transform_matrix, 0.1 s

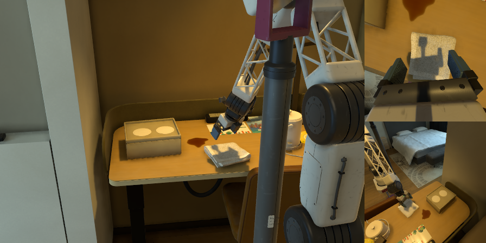R 721 104 117, 42 23 -88, 47 -88 0, 94. Camera -740 439 815, 91 -10 -40, -11 -99 -2
matrix: 0.775 0.470 0.422 0.721 0.411 -0.883 0.227 0.104 0.479 -0.002 -0.878 0.117; gripper: 0.094

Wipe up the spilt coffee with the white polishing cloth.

matrix: 0.775 0.470 0.422 0.721 0.412 -0.883 0.227 0.102 0.479 -0.002 -0.878 0.091
